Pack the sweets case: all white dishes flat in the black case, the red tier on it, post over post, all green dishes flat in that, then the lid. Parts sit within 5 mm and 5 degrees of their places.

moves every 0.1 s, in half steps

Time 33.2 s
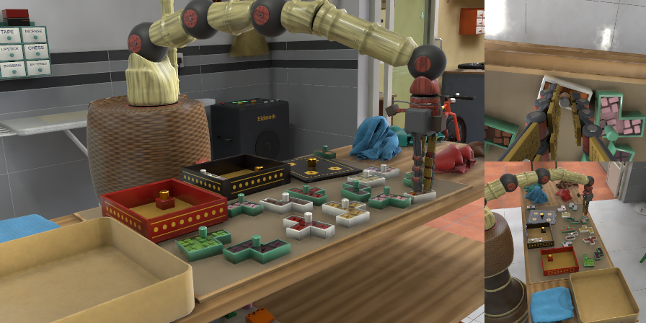C515 R604589530499600500432499427013e519488583

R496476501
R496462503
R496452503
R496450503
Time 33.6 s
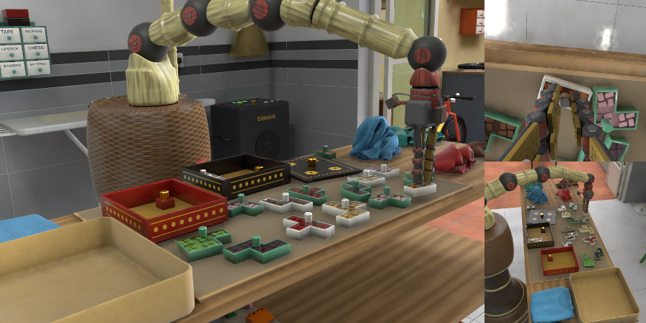C515 R604584530500600500432500427013e518484583

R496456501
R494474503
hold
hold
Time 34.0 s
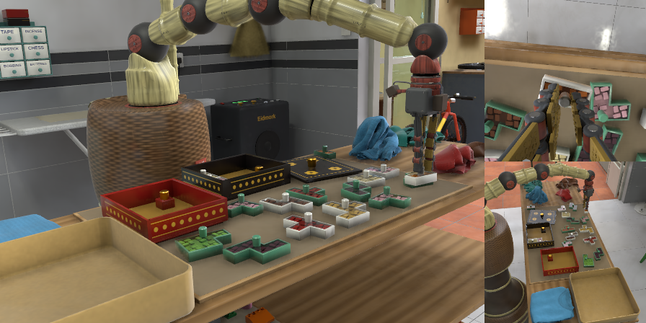C515 R604578530499600500432500427014e518481584

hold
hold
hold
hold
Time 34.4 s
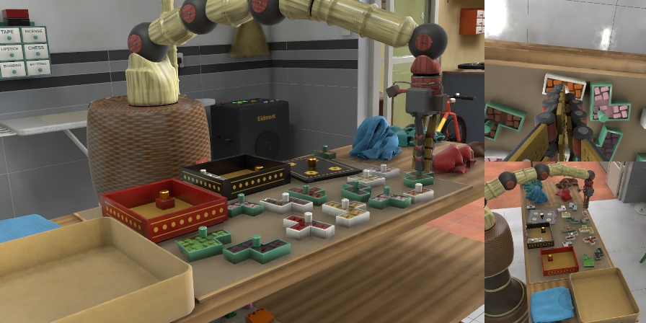C515 R604578530499600500432500427000e518481584

hold
hold
R494500503500500500527
R494506503500500498500
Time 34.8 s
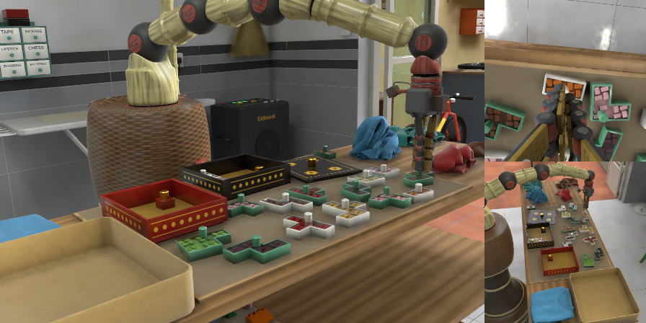C515 R604578530499600500432499427000e518481584

R494510503
R494508503
hold
R496498501
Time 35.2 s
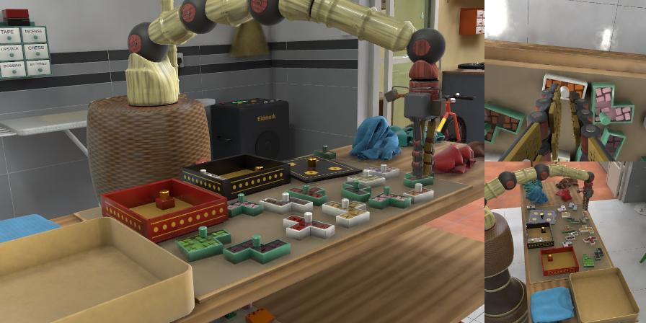C515 R604581530500600500432500427015e518481584

hold
hold
hold
hold
R495504505500490500500
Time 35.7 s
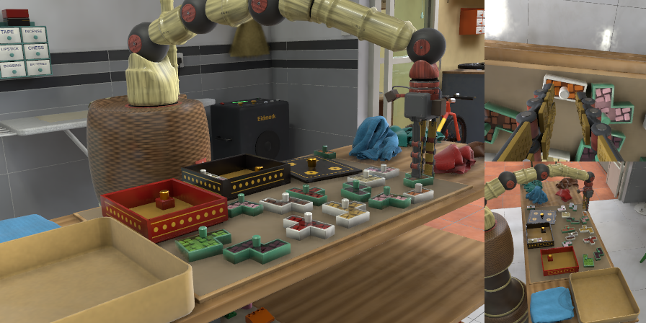C515 R604581530500600500432500427027e518481584

R493514505500482500500
R493524505500484500500
R495528505500488500500
R495526505
